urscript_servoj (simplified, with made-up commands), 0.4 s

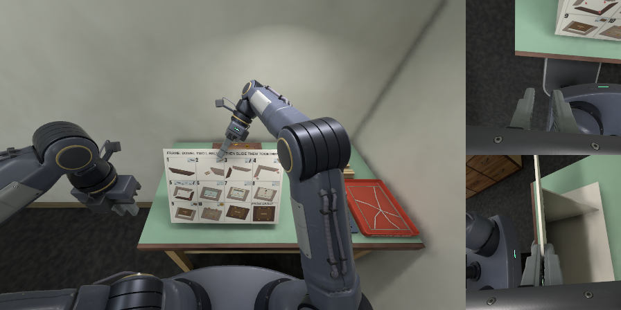R joints -38 49 -35 62 42 100 -70, 469 42 1150, -42 51 -75, 87 -1 -49, 3. L joints -79 -33 -42 117 -36 103 41, 258 271 1157, 0 -1 -100, 0 -100 1, 22. Torso joints 558. Base. Head 0 46. Camera 53 2 1573, 70 0 -72, 0 -100 0
right: servoj([-0.6688, 0.8491, -0.6165, 1.0766, 0.7367, 1.7536, -1.2256])
right: rq_move(248)
left: servoj([-1.3804, -0.5792, -0.7342, 2.0353, -0.6355, 1.7893, 0.7074])
left: rq_move(204)
set_torso([0.558])
set_base([0.000, 0.000, 0.0000])
set_head([-0.0008, 0.8007])

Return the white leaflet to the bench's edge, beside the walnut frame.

right: servoj([-0.6533, 0.8745, -0.6027, 1.1423, 0.7291, 1.6935, -1.2861])
right: rq_move(255)
left: servoj([-1.3801, -0.5797, -0.7339, 2.0366, -0.6358, 1.7887, 0.7079])
set_head([0.0015, 0.8003])
